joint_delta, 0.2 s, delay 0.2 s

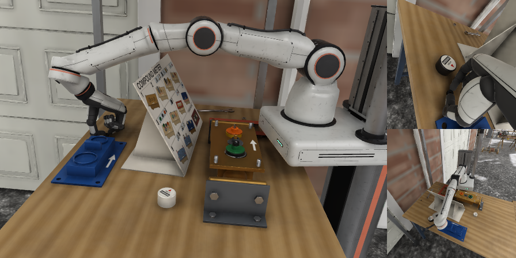R joints 5 74 38 -64 120 103, 708 -157 1, 0 0 -100, -82 -57 0, 1, tips 25 49 154, 26 82 156, 9 62 93, -14 58 83, -30 58 75. Torso joints 575. Base. Camera 568 941 516, -14 -91 -40, -99 12 6

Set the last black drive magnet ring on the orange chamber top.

R500499497496506495499t500505498i500496499m500502496r500503497l500501499
